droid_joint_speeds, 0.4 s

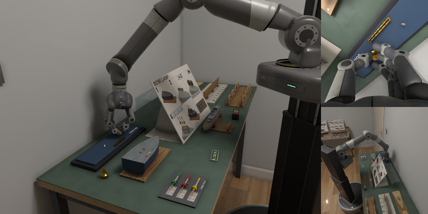R joints 33 63 0 74 -9 46 -40, 637 -356 857, 7 0 -100, 99 -11 7, 7, tips 0 -15 175, 30 3 175, 0 16 178, -30 3 175. Torso joints 868. Base. Camera 820 664 1334, -33 -88 -35, -93 36 -2

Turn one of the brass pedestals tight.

[-0.40, 0.04, -0.56, -0.01, 0.52, 0.06, 1.75, 1.00, 0.000, 0.009, -0.005, 0.000, -0.006, -0.003, 0.000, -0.006, -0.002, 0.000, -0.003, 0.000, 0.000, 0.000, 0.000, 0.000]
